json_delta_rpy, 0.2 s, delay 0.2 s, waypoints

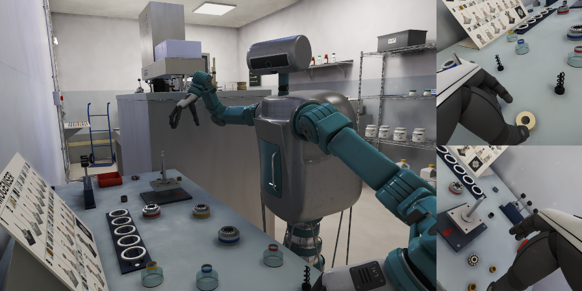R 423 -279 265, 0 0 -100, 91 42 0, 96, tips 15 -12 123, 21 106 124, 4 106 125. L 269 619 42, -11 -44 -89, -96 26 -1, 27, tips 15 -17 124, 15 -76 125, 6 -43 74. Base. Camera 533 990 393, -19 -97 -18, -98 20 -3

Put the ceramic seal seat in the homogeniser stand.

{"right": {"position": {"x": -0.5, "y": -0.5, "z": 0.1}, "rotation": {"roll": 0.1, "pitch": -0.5, "yaw": 0.0}, "thumb": {"thumb_x": -0.1, "thumb_y": 0.1, "thumb_z": 0.0}, "index": {"index_x": 0.0, "index_y": -0.1, "index_z": 0.0}, "middle": {"middle_x": 0.0, "middle_y": -0.1, "middle_z": 0.0}}, "left": {"position": {"x": -2.0, "y": 4.3, "z": -9.2}, "rotation": {"roll": 0.7, "pitch": 0.4, "yaw": 0.0}, "grip": 0.34, "thumb": {"thumb_x": -0.3, "thumb_y": 3.3, "thumb_z": 0.2}, "index": {"index_x": -0.4, "index_y": -4.4, "index_z": 0.1}, "middle": {"middle_x": 0.0, "middle_y": 0.2, "middle_z": 0.5}}}
